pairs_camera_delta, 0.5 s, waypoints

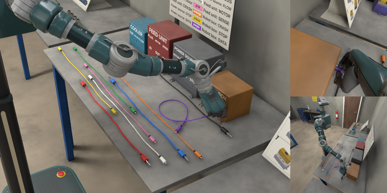R 293 66 1580, 18 53 83, 46 70 -55, 1, tips 16 35 105, 19 57 107, 6 46 62, -10 43 56, -22 42 51. Base. Camera 989, 0 -82 -57

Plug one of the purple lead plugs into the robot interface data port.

position x=+2 y=-7 z=+6 rotation rx=+0.4 ry=+0.2 rz=+0.2 grip=-1 thumb thumb_x=+5 thumb_y=+22 thumb_z=-15 index index_x=+5 index_y=-21 index_z=-16 middle middle_x=+0 middle_y=+0 middle_z=+0 ring ring_x=+0 ring_y=+0 ring_z=+0 little little_x=+0 little_y=+0 little_z=+0 | base forward=+0 left=+0 turn_left=+0.0
